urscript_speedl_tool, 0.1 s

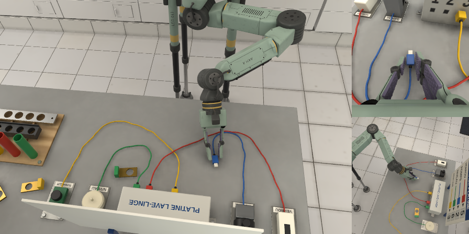R 85 899 492, 5 71 -70, -100 0 -6, 24. Camera 928, -4 81 58, 100 5 0

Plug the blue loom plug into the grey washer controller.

speedl(in_tool([0.000, 0.000, 0.000, 0.00, 0.00, 0.00]), a=5)
rq_move(255)
